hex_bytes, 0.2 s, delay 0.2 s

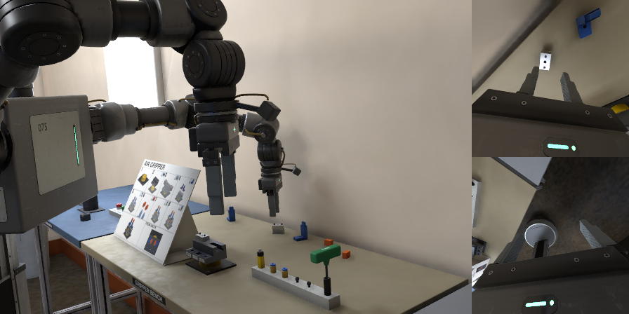R -31 168 758, 0 100 0, -15 0 -99, 110. L 101 419 1620, 1 100 -1, -28 -1 -96, 44. Base. Camera 500, -1 14 99, 100 7 0

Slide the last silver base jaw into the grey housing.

8008008008008008000008187FA83280080080099D800800800
